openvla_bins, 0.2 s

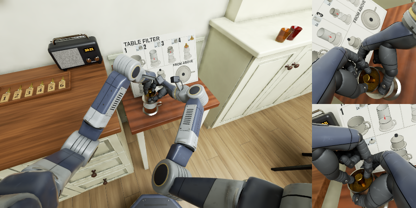R -27 -48 689, -82 38 42, -5 -78 62, 52, tips 15 13 124, 24 79 125, 6 80 125, -10 43 56, -22 42 51. L -30 -62 673, 0 62 78, -41 71 -57, 5, tips 4 -33 124, 26 -61 125, 7 -45 69, -10 -41 63, -22 -40 56. Base. Camera 631, 0 -62 -78

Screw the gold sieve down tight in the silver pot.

128 128 128 128 128 128 98 128 128 128 128 128 128 128 128 128 128 128 128 128 128 128 128 128 128 128 128 128 30 134 129 128 123 128 128 128 128 128 128 128 128 128 128 128 128 128 128
